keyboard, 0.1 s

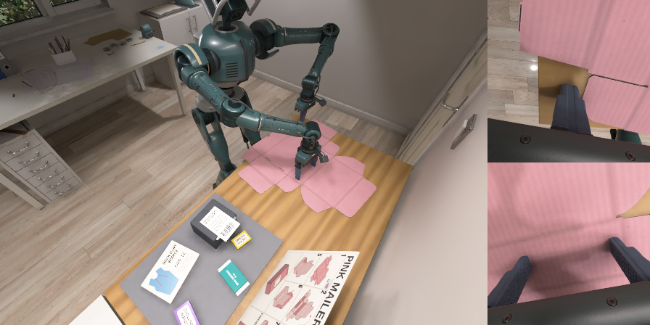R 261 785 626, 8 99 -8, -74 0 -67, 100. L 302 785 976, 1 100 -1, -74 0 -67, 0. Base. Camera 1621, -1 76 65, 100 1 0

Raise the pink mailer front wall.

L> f3 w1
